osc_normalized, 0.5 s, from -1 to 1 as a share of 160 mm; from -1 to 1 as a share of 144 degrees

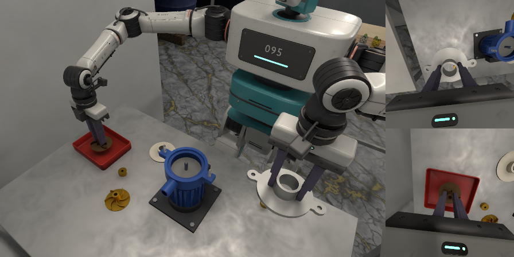R 483 -439 57, 0 0 -100, -4 100 0, 20. L 426 186 259, 0 0 -100, 5 -100 0, 51. Base. Camera 785 188 708, -59 -41 -69, -59 81 2

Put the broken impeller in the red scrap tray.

[-0.004, -0.001, -0.140, 0.000, 0.000, 0.000, 1.00, 0.000, 0.000, 0.000, 0.000, 0.000, 0.000, 0.37, 0.000, 0.000, 0.000]
